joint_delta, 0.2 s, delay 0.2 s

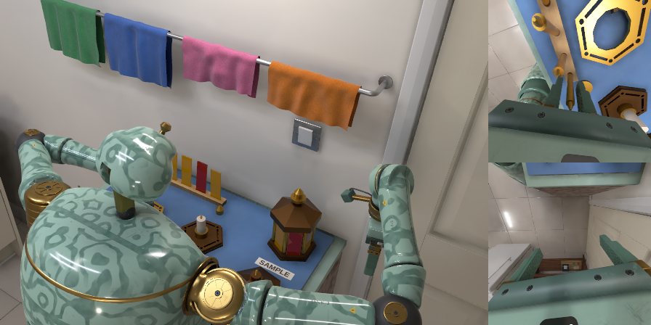R joints 129 76 -99 104 -132 140 -127, 410 -434 273, 0 -1 -100, 98 20 0, 110. L joints 89 63 -92 142 113 -106 -7, 317 229 80, 0 1 -100, 87 -50 0, 27. Torso joints 317. Base. Camera -446 -561 1119, 70 39 -60, 52 -86 4

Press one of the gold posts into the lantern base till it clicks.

R500500500501500500500500 L509502502503513495503473 B500500500
